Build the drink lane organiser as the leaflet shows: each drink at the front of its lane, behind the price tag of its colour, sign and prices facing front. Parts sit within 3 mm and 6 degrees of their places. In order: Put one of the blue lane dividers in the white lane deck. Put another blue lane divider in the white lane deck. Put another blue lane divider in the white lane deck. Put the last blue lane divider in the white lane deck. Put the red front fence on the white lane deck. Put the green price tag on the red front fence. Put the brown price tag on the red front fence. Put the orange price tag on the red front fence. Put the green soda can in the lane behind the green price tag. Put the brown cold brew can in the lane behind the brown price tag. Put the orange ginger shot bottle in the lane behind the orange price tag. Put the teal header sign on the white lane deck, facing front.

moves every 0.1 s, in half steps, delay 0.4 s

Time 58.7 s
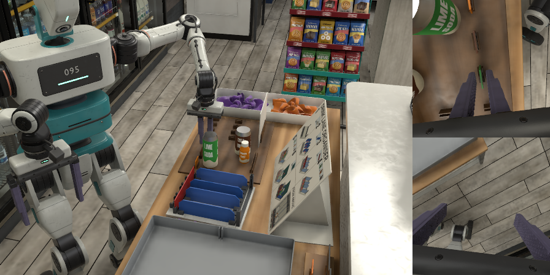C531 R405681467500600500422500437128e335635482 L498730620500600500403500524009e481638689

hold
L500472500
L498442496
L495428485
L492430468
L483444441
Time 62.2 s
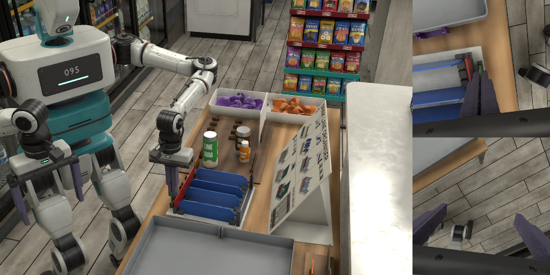C531 R405681467500600500422500437128e335635482 L472724536500600499404500529002e498649606

L500510500
L500510500
L500506500
L500502500
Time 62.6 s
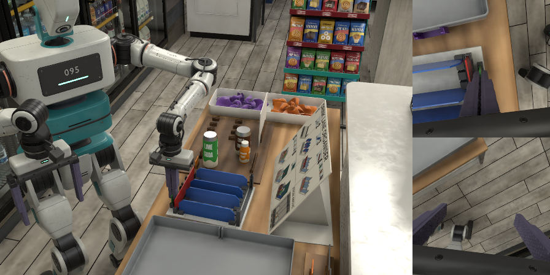C531 R405681467500600500422500437128e335635482 L472726536500600500404500529002e498650606

L500502500
hold
L500502500500500500514
L500502500500500500508
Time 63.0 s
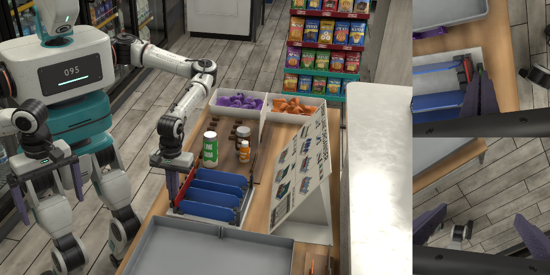C531 R405681467500600500422500437128e335635482 L472728536500600500404500529002e498651606

hold
hold
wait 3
L500482500
L500456503
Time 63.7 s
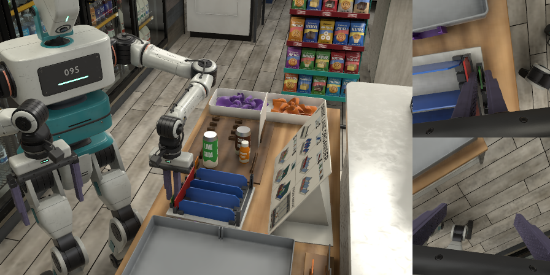C531 R405681467500600500422500437128e335635482 L472728536500600500404500529009e498651606

L499436513
L500430533501498499505e512464525
L501444558e519464550
L501470582501498501504
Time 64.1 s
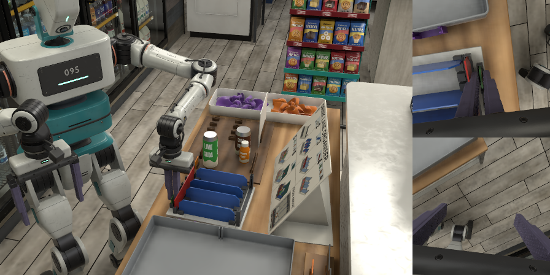C531 R405681467500600500422500437128e335635482 L472727536500600500404500529010e498650606

L501492596
L501502602501498501500
L501506602
L504506602501498501503
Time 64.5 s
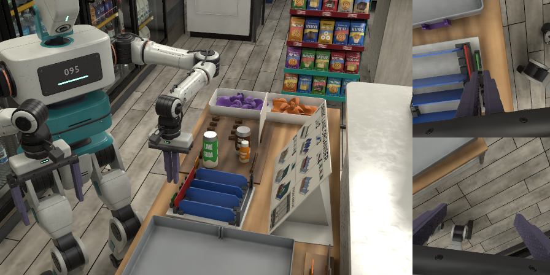C531 R405681467500600500422500437128e335635482 L472714540500600499404501529010e501643613

L510506601
L517508603503498500505
L530508598503498500500
L541506592501498501500
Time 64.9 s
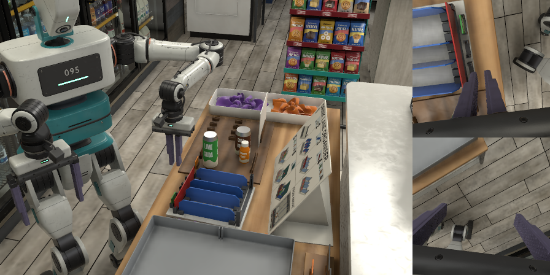C531 R405681467500600500422500437128e335635482 L473713564500600499404500527014e504643633

L557504583501498501500
L570506572
L563514555503498500500
L545526536501498499504
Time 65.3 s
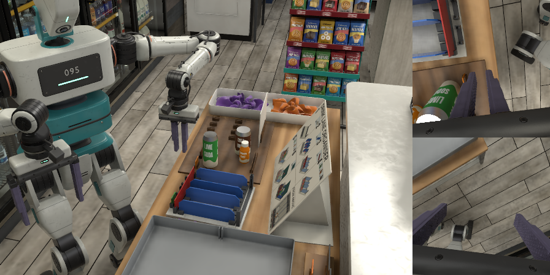C531 R405681467500600500422500437128e335635482 L477714586500600499403500526019e500642658

L525524520
L510510507
L503502503
L500500500500500500497
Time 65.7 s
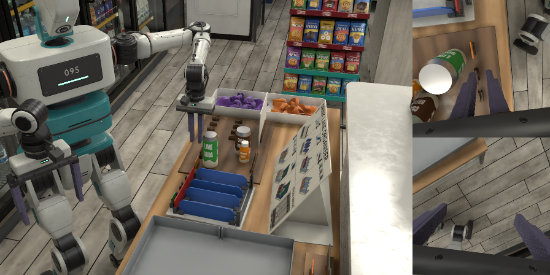C531 R405681467500600500422500437128e335635482 L490715601499600500403500525019e492640677

hold
hold
L500500500500500500507
hold
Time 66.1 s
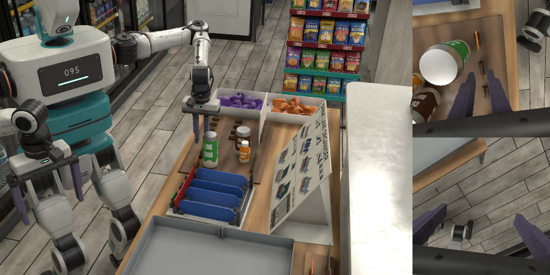C531 R405681467500600500422500437128e335635482 L494719605500600500403500524023e490640679

L500514500
L499538501
L497550500501502499500
L500548500
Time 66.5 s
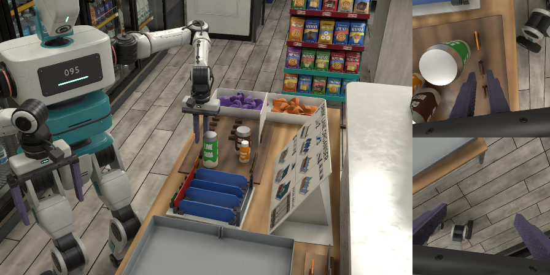C531 R405681467500600500422500437128e335635482 L494719605500600500403500524020e490640679

L500532500500500500500
L500514500
hold
L500500500500500500481
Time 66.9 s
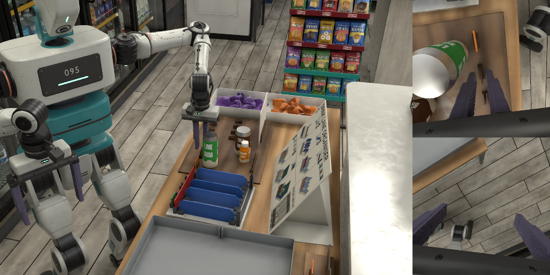C531 R405681467500600500422500437128e335635482 L494727605500600501403500525020e491641678

hold
hold
hold
hold
hold
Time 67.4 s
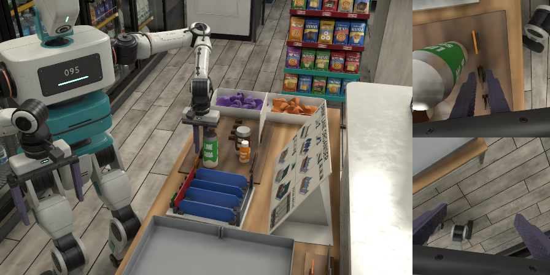C531 R405681467500600500422500437128e335635482 L494730605500600500403500525020e492642677

L500474500
L496450496
L477444481
L455454464
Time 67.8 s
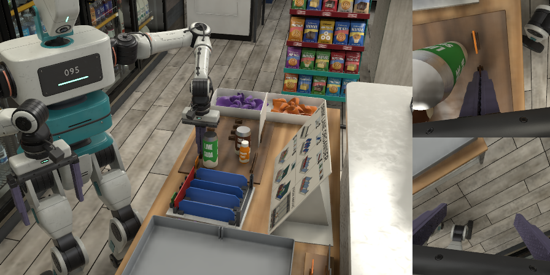C531 R405681467500600500422500437128e335635482 L494730605500600500403500525002e492642677

L440468447500502500500e533500449
L434480436e539498428
L443486423500504500500e543502409
L460486414e536508392
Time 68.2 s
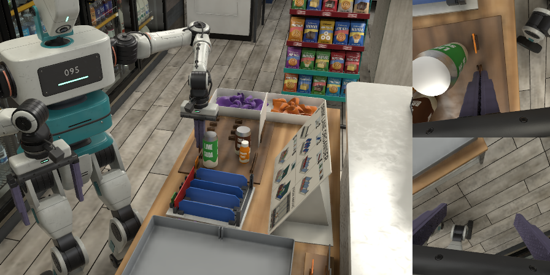C531 R405681468500600500422500437128e335635482 L492722603500600500403500525002e492641677

L485486407
L506490405499502501500
L519502409
L522516420497502500500
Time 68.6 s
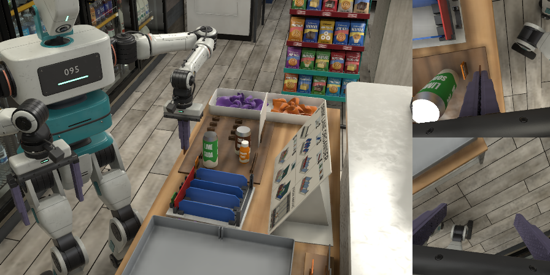C531 R405681467500600500422500437128e335635482 L479716589501600500404501526002e499641661

L518536448
L509546478499502499500
L503532494
hold
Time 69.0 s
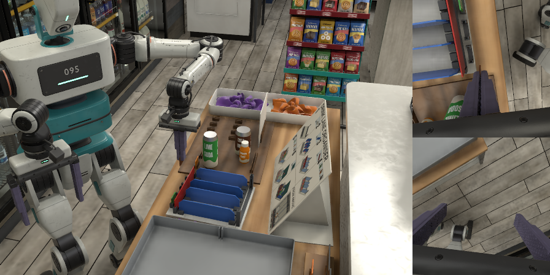C531 R405681467500600500422500437128e335635482 L478714569500600501404499528002e504643639

L500502500
hold
hold
L501504501
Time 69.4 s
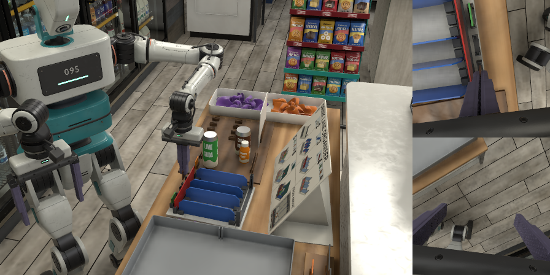C531 R405681467500600500422500437128e335635482 L480721562500600501404500529002e504646632

L501510501
L500512500
L500510500503500500500
L500510500
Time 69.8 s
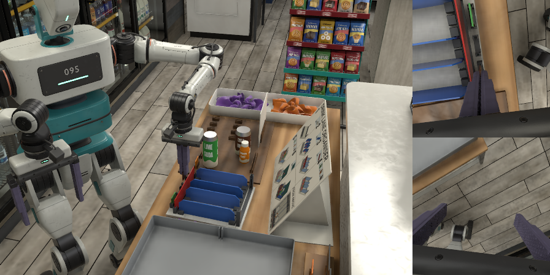C531 R405681467500600500422500437128e335635482 L480722562500600500404500529002e504646633

L500510500e501494499
L500510500e501494501
L500510500e500502500
L500510500
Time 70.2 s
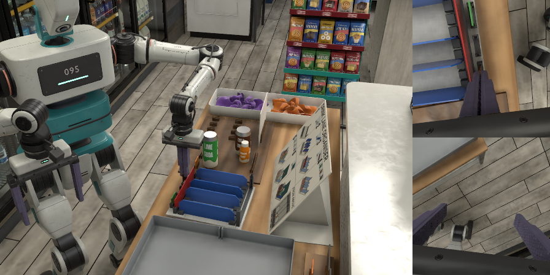C531 R405681467500600500422500437128e335635482 L480724562500600501404500529002e503647632

L500510500
L500510500
L500508500
L500504500
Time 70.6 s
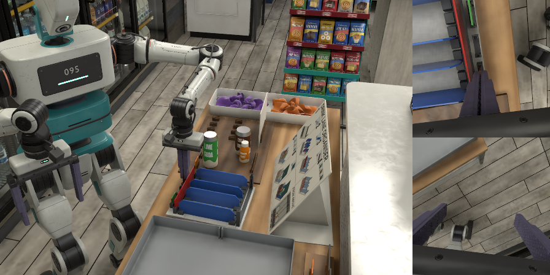C531 R405681467500600500422500437128e335635482 L480726562500600501404500529002e503647631

hold
hold
L500500500
hold
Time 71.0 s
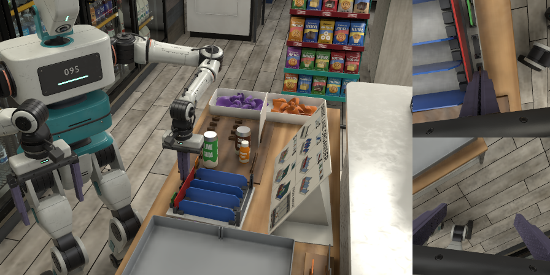C531 R405681467500600500422500437128e335635482 L480728562500600501404500529002e503648631

hold
hold
L500500500500500500515
L500500500500500500508
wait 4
L500498500
L500480500
L501456501
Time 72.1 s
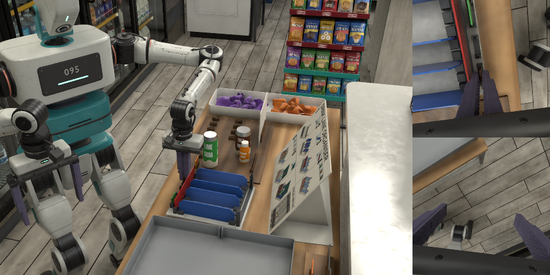C531 R405681467500600500422500437128e335635482 L480728562500600501404500529007e503648631

L505438510497498500500
L508430524
L518438546500498500500
L524454566500496500500
L527472580500496500500
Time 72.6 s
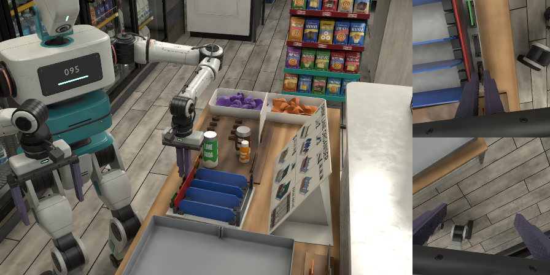C531 R405681467500600500422500437128e335635482 L480723562500600501404500529010e504646632

L529482584501496501500
L524502568501496501500
L516518542
L508518521
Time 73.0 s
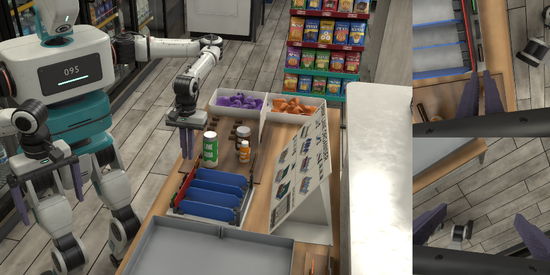C531 R405681467500600500422500437128e335635482 L483711569500600500404500527010e503641644

hold
hold
hold
L500524500
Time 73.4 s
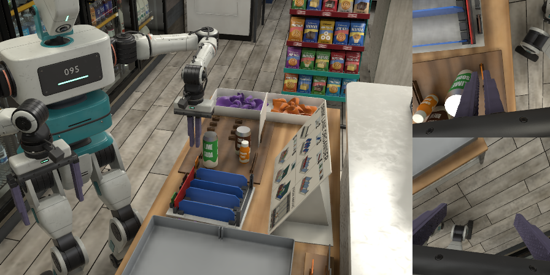C531 R405681468500600500422500437128e335635482 L489710586500600499403500524010e500641660

L500550500
L499562501
L499564499500498500500e502512491
L500558500e502510489
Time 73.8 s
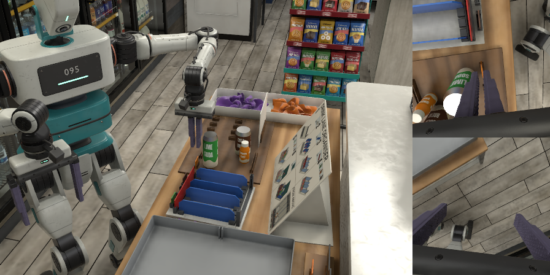C531 R405681467500600500422500437128e335635482 L490711586500600500403500524010e499641661

L500546500e501510493
L499526501e500508494
Le500500500
hold
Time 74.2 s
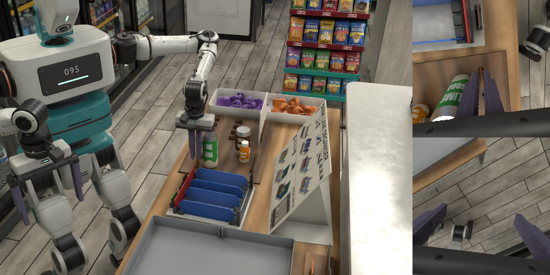C531 R405681467500600500422500437128e335635482 L489725586500600500403499524010e500644660

L500498500500500500491
hold
hold
hold
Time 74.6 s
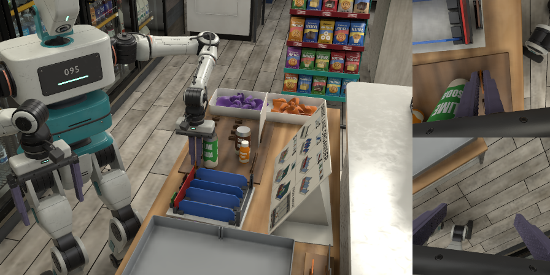C531 R405681467500600500422500437128e335635482 L489730587500600500403500523010e500645659

hold
hold
hold
hold
L499474499
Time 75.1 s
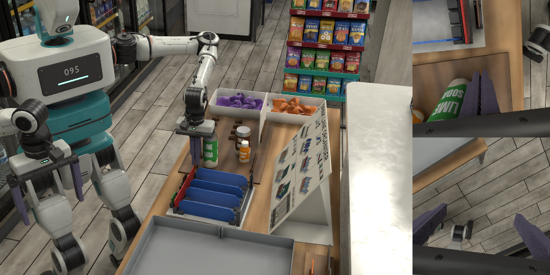C531 R405681467500600500422500437128e335635482 L489730587500600500403500523002e500645659

L498448493
L490444469500502500500
L481452441
L474466419
L471478408500504500500
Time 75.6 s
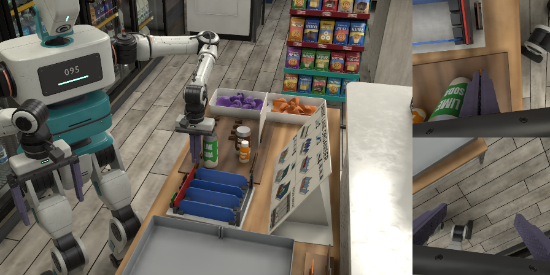C531 R405681467500600500422500437128e335635482 L489728586500600500403500523002e500644659

L469484404
L469486404499504499500e501494392
L469496406500504500500
L472510415
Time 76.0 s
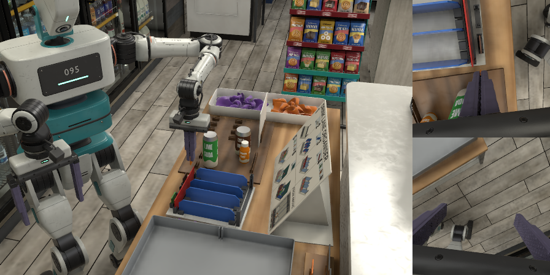C531 R405681467500600500422500437128e335635482 L485717572500600500403500525002e503643648

L483532444497502500500
L493548475
L498534493
L500512500
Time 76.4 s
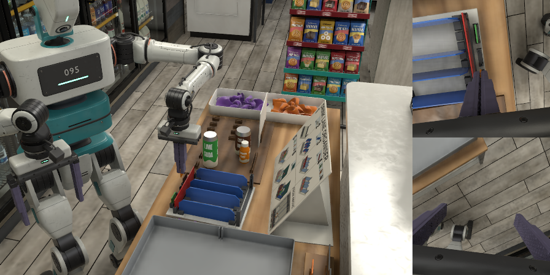C531 R405681467500600500422500437128e335635482 L477715552500600501404499528002e503643624

hold
hold
hold
L500504500
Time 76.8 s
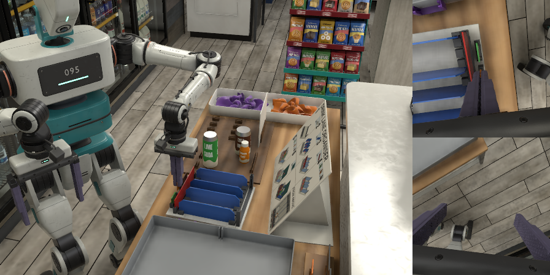C531 R405681467500600500422500437128e335635482 L476722546500600500404500529002e501647616

L500508500501500499500
L499512501
L500512500
L500510500
L500510500
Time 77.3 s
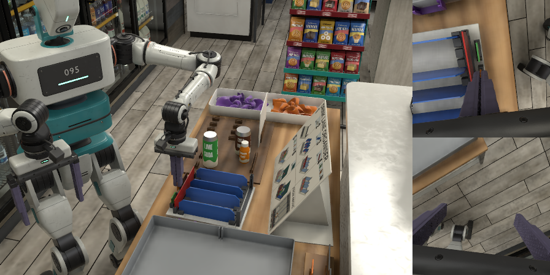C531 R405681467500600500422500437128e335635482 L476722546500600500404500529002e501647617

L500510500
L500510500
L500510500
L500510500
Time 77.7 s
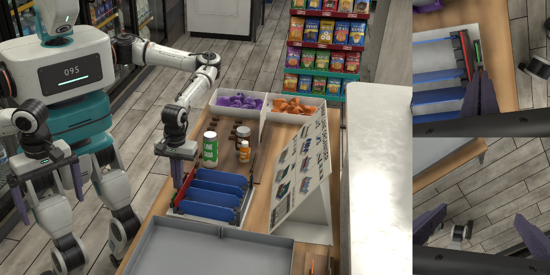C531 R405681467500600500422500437128e335635482 L476725546500600501404500529002e501648616

L500510500
hold
L500504500
hold
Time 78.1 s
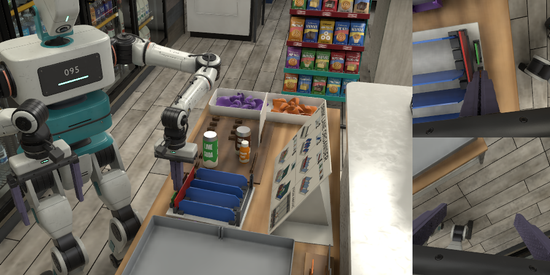C531 R405681467500600500422500437128e335635482 L476727546500600501404500529002e501649616

hold
L500500500
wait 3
L500500500500500500514
L500500500500500500508
hold
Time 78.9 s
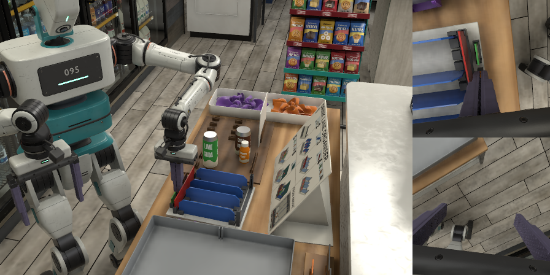C531 R405681467500600500422500437128e335635482 L476728546500600500404500529002e501650616

hold
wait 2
L500498500
L500478500
L501452501
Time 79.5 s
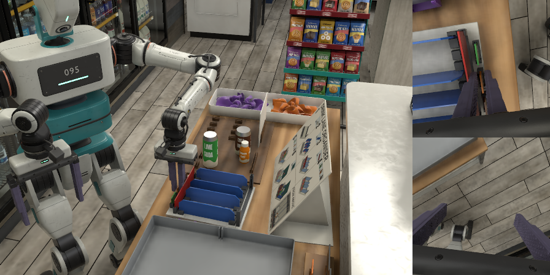C531 R405681467500600500422500437128e335635482 L475728546500600501404500529009e501650616

L503430506
L508422512501500501509
L517424526
L523430543500500500521
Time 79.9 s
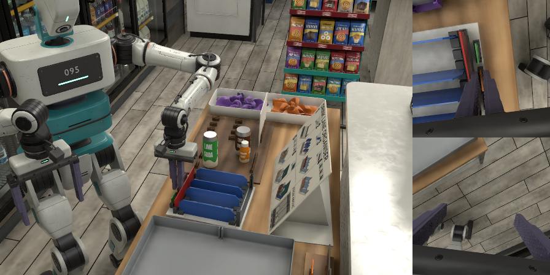C531 R405681467500600500422500437128e335635482 L476725546501600500404500529010e501649616

L532442559
L540456572500500500533e508478580
L546466580501500501500e501484591
L547472582501500501513e495490591
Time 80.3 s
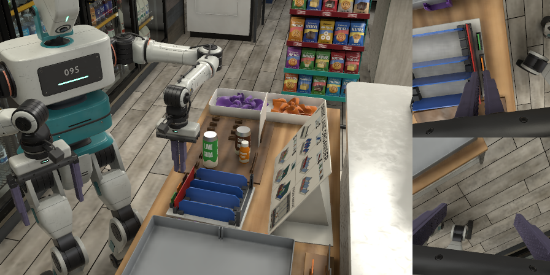C531 R405681467500600500422500437128e335635482 L478708551500600500404500529010e503643620

L549476583e490494588
L547476584501500501513e483492590
L547474584
L545476582503500500504
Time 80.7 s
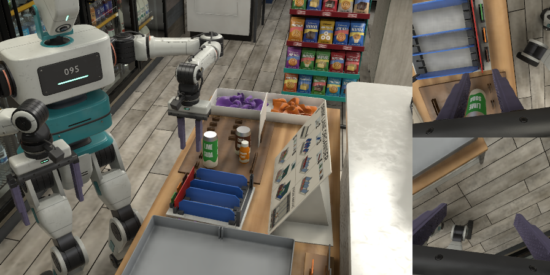C531 R405681467500600500422500437128e335635482 L488699567500600499404500529053e504638638

L535494565
L525512544
L514514521
L505506507
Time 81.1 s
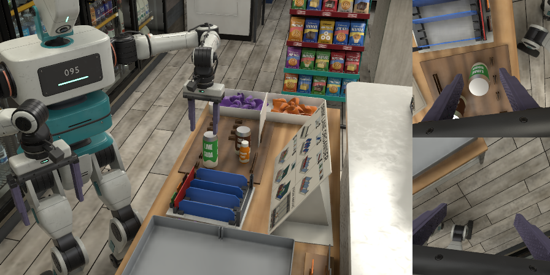C531 R405681467500600500422500437128e335635482 L498693585500600499404500529073e500637658

hold
hold
L497522489499500499500
L496546480
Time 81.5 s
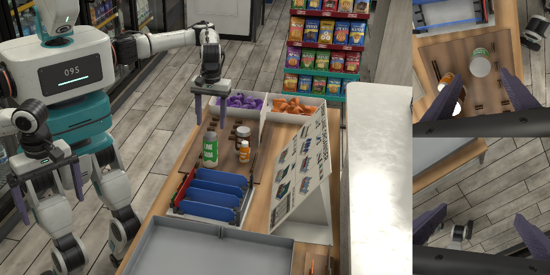C531 R405681467500600500422500437128e335635482 L503694593500600500404500529073e497637667

L497558486
L500560494
L500556500
L499550501
L500528500
